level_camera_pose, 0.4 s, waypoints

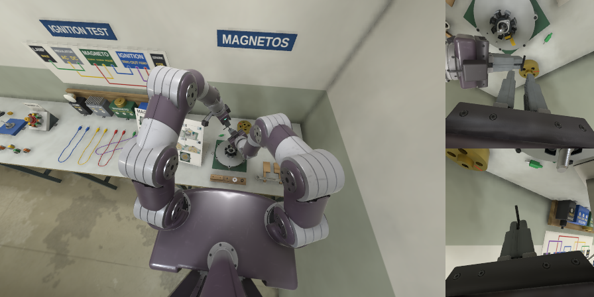R 49 705 521, -33 43 84, -80 34 -49, 3. L 18 617 510, 30 94 18, -52 0 85, 20. Base. Camera 1688, 0 87 50, 100 0 0
R512676380467543584420534451003 L505654377530594518448500585020 B500500500

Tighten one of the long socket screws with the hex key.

R512676380467543584420534451000 L508666381529594518447500585020
